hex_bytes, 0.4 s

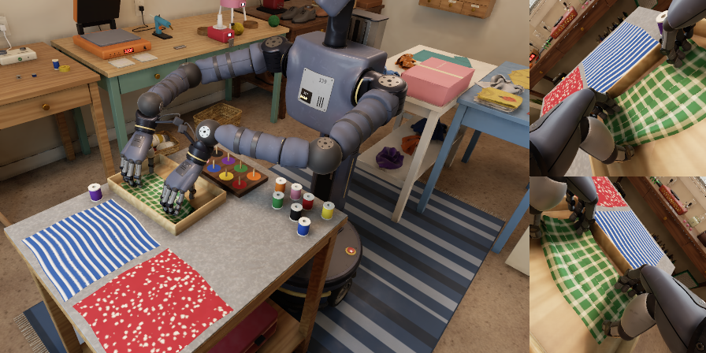R -321 712 936, 1 100 3, -31 3 -95, 59, tips 15 11 124, 21 83 125, 4 86 126, -13 83 122, -27 86 109. L -193 713 829, 2 100 3, 70 -3 71, 64, tips 15 -8 124, 21 -85 126, 4 -88 126, -13 -86 121, -28 -89 109. Base. Camera 1525, 4 59 81, 100 -7 0

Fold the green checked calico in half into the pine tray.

7FC8317657D07FE80283F8018417FF7FF7C28008017B77FC8007BF8008017C28008067CE76D8287FA7FB7688047B68007FF83680080084D7FB8008468008018467FD800800800
